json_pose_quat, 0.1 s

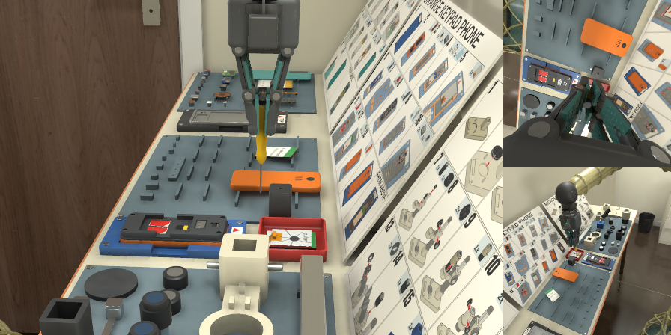R 686 -88 148, -1 0 -100, 100 4 -1, 6. Base. Camera 726 -852 404, -7 92 -39, 100 7 0
{"arm": {"position": [0.686, -0.088, 0.148], "rotation": [0.005, -0.694, -0.720, 0.005], "gripper": 0.006}, "base": [0.000, 0.000, 0.000]}

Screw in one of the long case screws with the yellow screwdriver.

{"arm": {"position": [0.673, -0.096, 0.146], "rotation": [0.010, -0.514, -0.858, 0.003], "gripper": 0.000}}
